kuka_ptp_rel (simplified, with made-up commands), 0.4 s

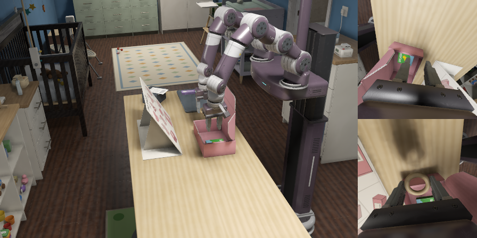R joints -23 46 12 101 -2 21 -64, 425 -38 122, -1 -2 -100, -100 3 1, 63. L joints 18 46 0 101 18 38 -118, 468 278 192, -1 -20 -98, 100 7 -2, 38. Torso joints 846. Base. Camera 845 1610 961, -15 -87 -47, -98 19 -4

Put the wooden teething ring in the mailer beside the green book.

R: PTP_REL {A1 -9.50, A2 6.52, A3 -2.65, A4 -9.94, A5 0.00, A6 6.07, A7 9.75}
R: GRIP(57.2)
L: PTP_REL {A1 -0.07, A2 -0.03, A3 0.00, A4 0.03, A5 -0.02, A6 -0.03, A7 0.09}
